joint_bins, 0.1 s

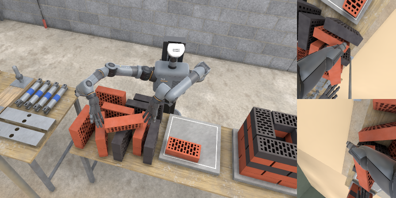R joints 90 94 -84 58 -31 72 -75, 658 -430 467, 63 77 0, 15 -12 -98, 27, tips 58 103 74, 33 139 102, 6 153 101, -23 150 90. L joints 140 28 -127 65 -15 49 8, 635 -172 438, 77 -56 -32, 39 1 92, 28, tips 58 -103 74, 33 -143 97, 6 -153 101, -22 -149 91. Torso joints 430. Base. Camera 1428 -132 1455, -69 -2 -72, -8 100 5

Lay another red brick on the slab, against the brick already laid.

127 126 128 118 130 136 123 73 128 128 128 128 128 128 128 128 128 128 128 128 129 123 129 124 131 130 135 75 128 128 128 128 128 128 128 128 128 128 127 128 128 128 128 128
